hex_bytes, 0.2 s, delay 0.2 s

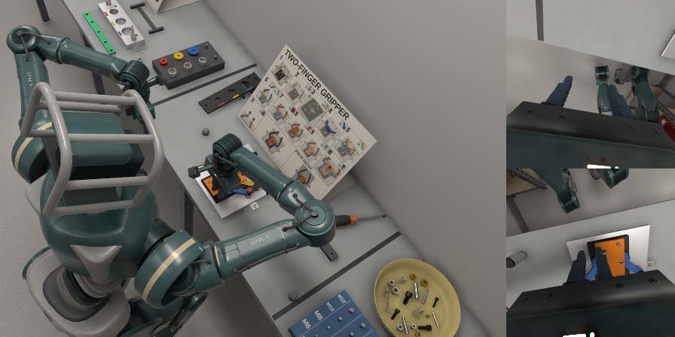R 44 1122 628, -5 100 -3, -58 0 82, 19. L -198 1089 823, 0 100 0, 56 0 -83, 65. Base. Camera 1995, 11 84 53, 99 -13 0

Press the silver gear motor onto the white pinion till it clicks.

8195938128048D081FA8D800800800800800800685800800800
